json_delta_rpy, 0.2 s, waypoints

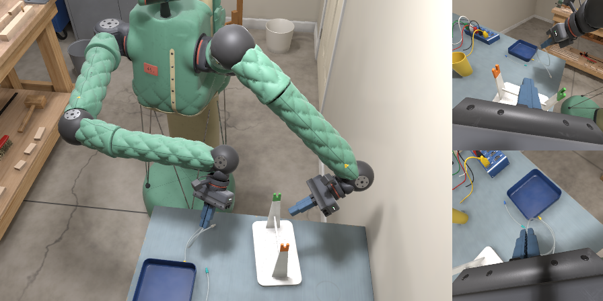R 740 387 168, 57 -12 -81, -29 -96 -6, 2. L 660 636 227, 46 -74 -49, -86 -51 -5, 0. Camera 1416 666 1245, -66 -21 -72, -29 96 0

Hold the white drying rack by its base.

{"right": {"position": {"x": 1.7, "y": 14.6, "z": 48.1}, "rotation": {"roll": 3.8, "pitch": -1.0, "yaw": 5.5}, "grip": 0.00}, "left": {"position": {"x": 0.0, "y": 0.2, "z": -0.2}}}
